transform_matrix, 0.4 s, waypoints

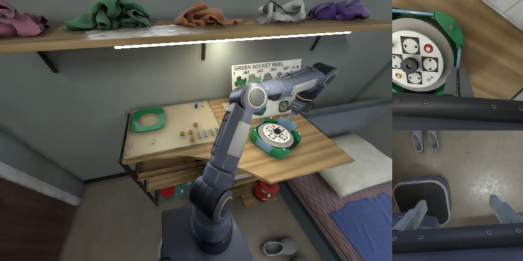R 329 -348 842, 0 0 -100, 0 -100 0, 110. L 530 454 873, 1 0 -100, 89 45 0, 3. Base. Head 78 47. Camera -12 79 1309, 14 67 -73, 98 -20 0
right matrix: 1.000 0.000 -0.002 0.329 0.000 -1.000 0.001 -0.348 -0.002 -0.001 -1.000 0.842; gripper: 0.110
left matrix: -0.447 0.895 0.008 0.530 0.895 0.447 -0.004 0.454 -0.007 0.005 -1.000 0.873; gripper: 0.003
base: 0.000 0.000 0.000
head: 1.370 0.821

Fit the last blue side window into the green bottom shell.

right matrix: 1.000 0.000 -0.001 0.328 0.000 -1.000 0.001 -0.348 -0.001 -0.001 -1.000 0.842
left matrix: -0.447 0.895 0.008 0.530 0.895 0.447 -0.005 0.454 -0.008 0.005 -1.000 0.849; gripper: 0.000
head: 1.369 0.821
